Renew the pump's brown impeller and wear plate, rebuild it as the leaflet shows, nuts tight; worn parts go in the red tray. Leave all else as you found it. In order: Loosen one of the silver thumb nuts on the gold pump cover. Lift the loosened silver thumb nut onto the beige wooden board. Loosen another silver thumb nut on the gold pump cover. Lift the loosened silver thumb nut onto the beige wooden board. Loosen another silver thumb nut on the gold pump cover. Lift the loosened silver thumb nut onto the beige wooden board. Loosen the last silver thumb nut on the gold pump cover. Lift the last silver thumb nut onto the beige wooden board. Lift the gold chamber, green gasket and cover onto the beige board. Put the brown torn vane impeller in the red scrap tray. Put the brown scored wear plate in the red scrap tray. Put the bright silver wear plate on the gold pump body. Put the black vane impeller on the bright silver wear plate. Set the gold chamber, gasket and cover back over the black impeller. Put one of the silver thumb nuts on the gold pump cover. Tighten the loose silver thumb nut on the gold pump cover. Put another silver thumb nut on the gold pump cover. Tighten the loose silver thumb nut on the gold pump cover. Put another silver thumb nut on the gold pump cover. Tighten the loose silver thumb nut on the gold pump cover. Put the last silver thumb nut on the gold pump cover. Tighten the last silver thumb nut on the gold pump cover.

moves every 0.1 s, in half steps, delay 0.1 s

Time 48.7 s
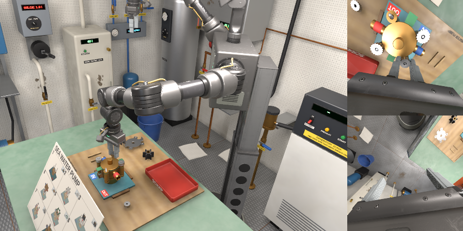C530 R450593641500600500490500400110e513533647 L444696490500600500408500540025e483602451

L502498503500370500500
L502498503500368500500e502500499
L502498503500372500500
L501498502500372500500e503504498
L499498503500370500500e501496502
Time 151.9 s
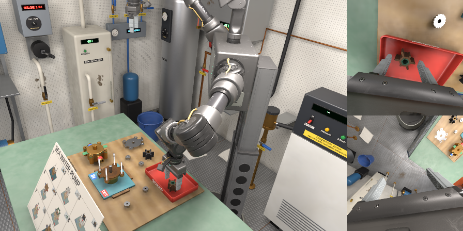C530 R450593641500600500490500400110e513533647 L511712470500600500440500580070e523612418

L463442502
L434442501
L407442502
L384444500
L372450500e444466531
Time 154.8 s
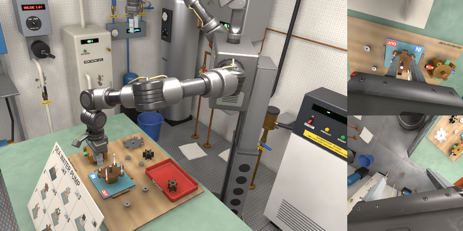C530 R450593641500600500490500400110e513533646 L432690470500600500440500580031e485598450

hold
L500508500
L500518500501502502500
L500528500
L502536499
L500554500
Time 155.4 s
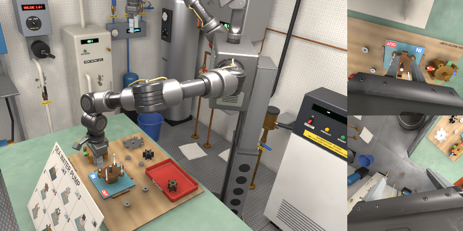C530 R450593641500600500490500400110e513533646 L432695470500600501441499581031e484601450

L500564500
L500560500
L500546500
L501530502
L500518500498500501469
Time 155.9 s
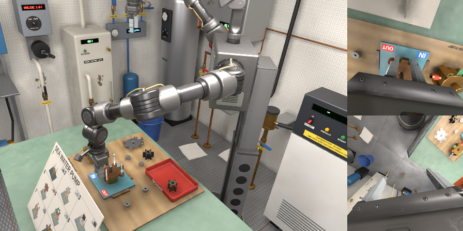C530 R450593641500600500490500400110e513533646 L432708470500600500441500581031e483609452

L500508500
hold
hold
L500498500
L500486500
L500470500
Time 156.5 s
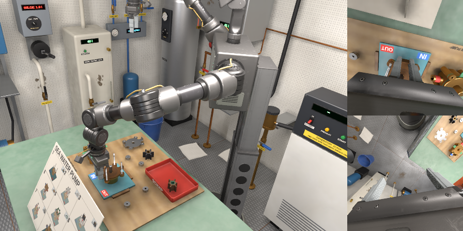C530 R450593641500600500490500400110e513533646 L432709470499600500441500581020e483609452

L501452502
L503442501
L501434502502500499500
L501434502
L500440500e503460498
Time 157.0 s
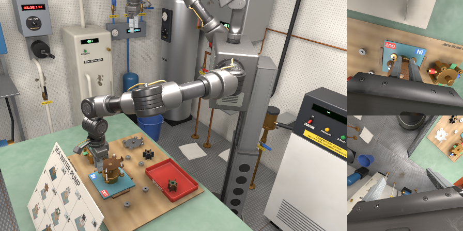C530 R450593641500600500490500400110e513533646 L432695470499600500441499581020e485601450

L503446501
L512454504
L528466506
L553478514
L578490519
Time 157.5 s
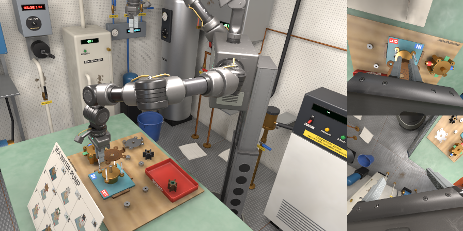C530 R450593641500600500490500400110e513533647 L437685471499600500441500581020e488595445

L602504523
L615514525
L620526529e542516457
L622536532e534516467
L619548532
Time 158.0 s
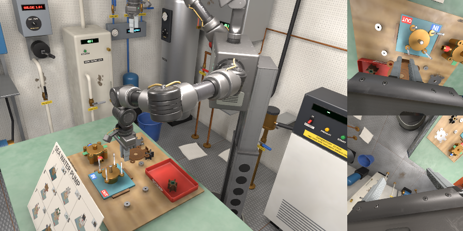C530 R450593641500600500490500400110e513533647 L464689478499600500441499581020e499598433

L618556530
L611562527
L595562523
L569562516
L544558510
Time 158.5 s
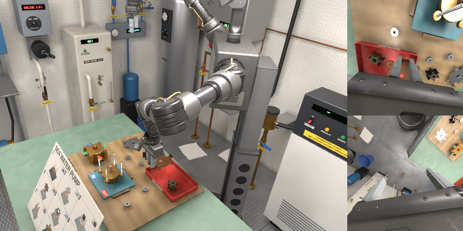C530 R450593641500600500490500400110e513533647 L489705484499600500441500581020e502608431

L520546506
L507536503
L501520502e496508505
L500508500e497498502
hold
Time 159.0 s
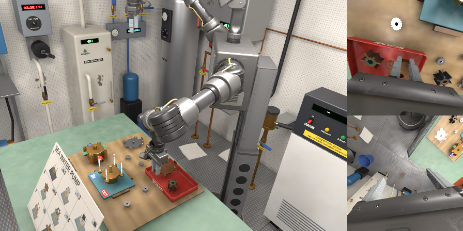C530 R450593641500600500490500400110e513533647 L492713484499600500441500581020e501613432

hold
hold
L500508500
L497518499
L499530498
L500534500
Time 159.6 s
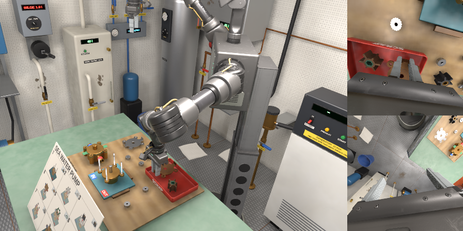C530 R450593641500600500490500400110e513533647 L491715484500600500441500581020e501615433

L501530502
L500522500
L501514502
L501510502
hold
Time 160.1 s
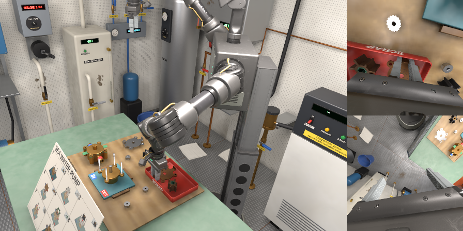C530 R450593641500600500490500400110e513533647 L491722484500600500441500581020e500618434

hold
hold
L502502499500498500511
hold
hold
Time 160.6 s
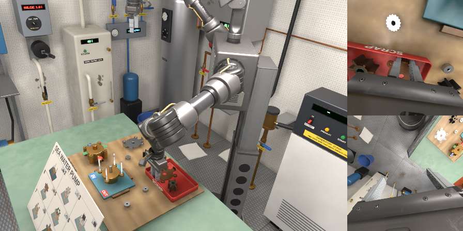C530 R450593641500600500490500400110e513533647 L492722484500600500440500580031e500618434

hold
L500498500
L500484500
L500468500
L500454500
L499450503
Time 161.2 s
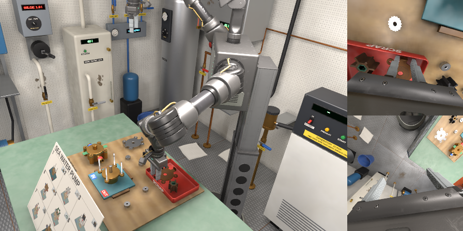C530 R450593641500600500490500400110e513533647 L492717484500600500440500580031e501615433

L491454513
L480464524
L460474549e449480544
L442482574e429484568
L426488596e416488595
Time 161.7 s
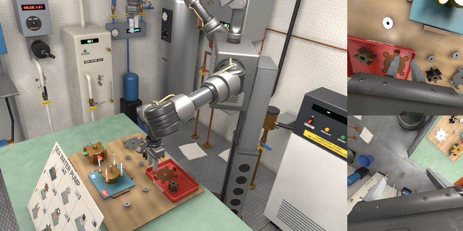C530 R450592640500600500490500400110e513533647 L485708493499600500441499580031e492610440

L417494609
L411498615
L411502615
L410506613
L415510610
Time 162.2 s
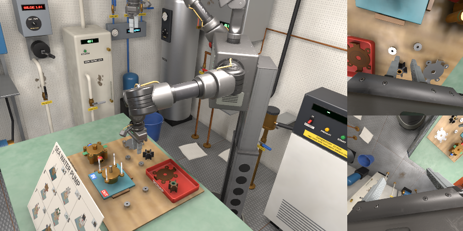C530 R450593641500600500490500400110e513533647 L463708521500600500440500580031e475611469

L422510601
L430510589
L448508563
L469508541
L486510516
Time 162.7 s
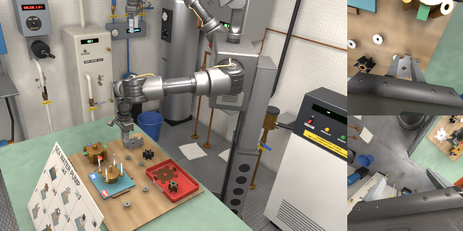C530 R450593641500600500490500400110e513533647 L448711540500600500440500580031e469614491

L495510503
L499508498
L502506499
hold
L500500500
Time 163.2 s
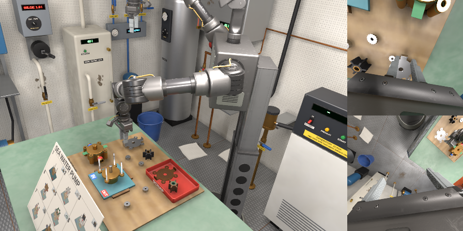C530 R450593641500600500490500400110e513533647 L447712541500600500440500580031e469615492

hold
hold
hold
L502506499e499498503
L504514500
L504520500
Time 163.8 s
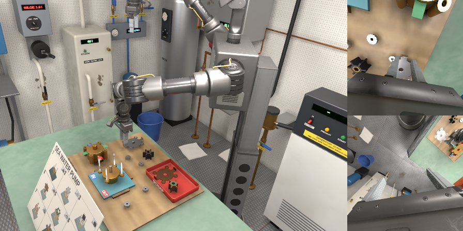C530 R450593641500600500490500400110e513533647 L447714541500600500441500580031e469615492

L504524500
L502526499
L500528500
L500522500
L500514500502502499469
